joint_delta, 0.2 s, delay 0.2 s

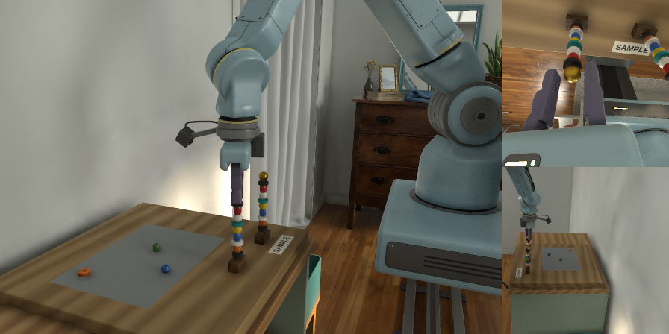R joints -17 33 28 118 -37 41 -148, 407 270 923, 0 -1 -100, 34 -94 0, 28. Torso joints 529. Base. Camera 135 881 1144, 36 -89 -26, -92 -38 1

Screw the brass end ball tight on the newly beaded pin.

R495501500498500502505483 B500500500
